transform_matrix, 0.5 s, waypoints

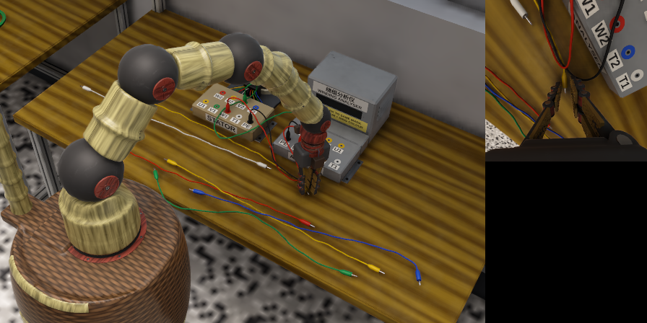R 635 -197 23, 0 0 -100, 85 -52 0, 19. Base. Camera -552 -735 1511, 57 37 -73, 55 -84 1
matrix: 0.523 0.852 0.001 0.635 0.852 -0.523 0.005 -0.197 0.005 -0.001 -1.000 0.023; gripper: 0.019
base: 0.000 0.000 0.000

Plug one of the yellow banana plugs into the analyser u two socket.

matrix: 0.521 0.854 -0.005 0.647 0.854 -0.521 0.003 -0.174 0.000 -0.006 -1.000 0.017; gripper: 0.000
